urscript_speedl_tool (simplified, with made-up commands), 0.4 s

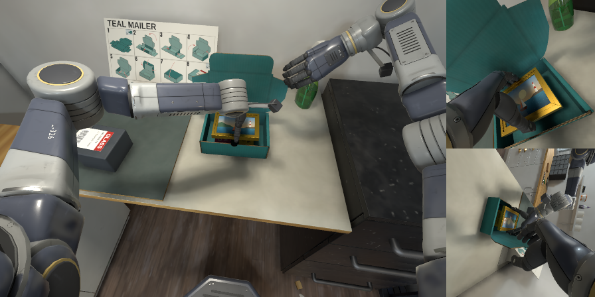R 212 356 536, -42 70 58, -71 14 -69, 40, tips 15 20 124, 21 75 125, 4 75 125, -13 75 122, -27 76 109. L 47 498 486, 0 100 3, -10 3 -99, 96, tips 16 12 122, 21 -110 122, 4 -111 121, -13 -110 121, -27 -103 103. Base. Head 8 52. Camera 1473, 0 79 61, 100 0 0

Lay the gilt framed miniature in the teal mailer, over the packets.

right: speedl(in_tool([0.000, 0.000, 0.000, 0.00, 0.00, 0.00]), a=5)
right: rq_move(148)
right: set_thumb([0.000, 0.000, 0.000])
right: set_index([0.000, 0.000, 0.000])
right: set_middle([0.000, 0.000, 0.000])
right: set_ring([0.000, 0.000, 0.000])
right: set_little([0.000, 0.000, 0.000])
left: speedl(in_tool([0.001, -0.001, -0.036, 0.00, 0.00, 0.00]), a=5)
left: rq_move(0)
left: set_thumb([0.000, 0.008, -0.002])
left: set_index([0.001, -0.008, -0.002])
left: set_middle([0.000, 0.000, 0.000])
left: set_ring([0.002, -0.004, -0.001])
left: set_little([0.000, 0.000, 0.000])
set_base([0.000, 0.000, 0.000])
set_head([0.00, 0.00])
